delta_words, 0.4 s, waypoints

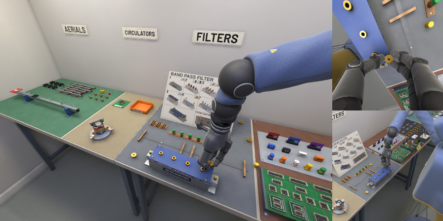R 169 492 356, 0 100 1, 79 0 62, 12, tips 0 -18 176, 15 16 178, -15 17 178. Camera 578, 0 57 82, 100 0 0

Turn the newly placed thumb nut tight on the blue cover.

R up 1 away 2 cw 45 close 12t500514494i500490496m500487495
